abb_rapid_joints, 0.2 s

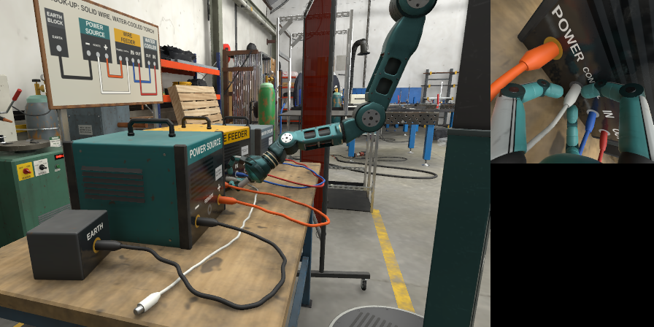R joints -31 10 68 39 -38 33, 545 286 49, 87 23 -44, 44 -78 45, 32, tips 0 -24 136, 21 12 136, -22 12 137. Torso joints 765. Base. Camera -214 1048 344, 66 -72 -22, -74 -67 -1
MoveAbsJ [-31.0,10.4,67.8,38.8,-37.8,33.3], vmax, fine, tool0;
g_MoveTo 32.0;
Set_thumb [0.0,-24.3,136.4];
Set_index [20.5,11.8,136.0];
Set_middle [-21.6,12.4,136.7];
Set_torso [765.0];
Set_base [0.0,0.0,0.0];

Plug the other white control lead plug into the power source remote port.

MoveAbsJ [-31.2,9.2,71.0,37.2,-39.2,35.5], vmax, fine, tool0;
Set_thumb [0.0,-24.1,136.4];
Set_index [20.5,12.1,135.6];
Set_middle [-21.3,12.6,136.7];
